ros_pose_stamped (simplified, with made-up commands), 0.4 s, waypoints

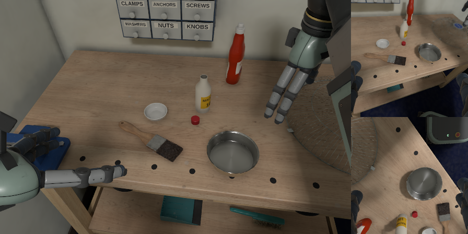R 361 -448 267, 0 0 -100, 0 100 0, 126, tips 0 -75 146, 12 74 147, -12 74 147. L 520 -55 310, 13 -82 -56, -97 -24 11, 126, tips 0 75 145, 12 -74 147, -12 -74 147. Camera 237 -2 643, 50 -46 -73, -71 -71 -4
right_pose: {position: {x: 0.3608, y: -0.4483, z: 0.2674}, orientation: {x: 0.000, y: 1.000, z: 0.000, w: 0.001}}
right_gripper: {position: 0.1261}
right_thumb: {thumb_x: 0.0000, thumb_y: -0.0749, thumb_z: 0.1456}
right_index: {index_x: 0.0115, index_y: 0.0736, index_z: 0.1468}
right_middle: {middle_x: -0.0115, middle_y: 0.0736, middle_z: 0.1468}
left_pose: {position: {x: 0.5197, y: -0.0554, z: 0.3099}, orientation: {x: 0.711, y: -0.526, z: 0.335, w: 0.325}}
left_gripper: {position: 0.1261}
left_thumb: {thumb_x: 0.0000, thumb_y: 0.0752, thumb_z: 0.1454}
left_index: {index_x: 0.0115, index_y: -0.0741, index_z: 0.1465}
left_middle: {middle_x: -0.0115, middle_y: -0.0741, middle_z: 0.1465}

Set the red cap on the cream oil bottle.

right_pose: {position: {x: 0.3681, y: -0.4498, z: 0.2646}, orientation: {x: 0.017, y: 1.000, z: 0.000, w: 0.001}}
right_gripper: {position: 0.1078}
right_thumb: {thumb_x: 0.0000, thumb_y: -0.0629, thumb_z: 0.1456}
right_index: {index_x: 0.0115, index_y: 0.0616, index_z: 0.1468}
right_middle: {middle_x: -0.0115, middle_y: 0.0616, middle_z: 0.1468}
left_pose: {position: {x: 0.5195, y: -0.0559, z: 0.3102}, orientation: {x: 0.711, y: -0.526, z: 0.335, w: 0.325}}
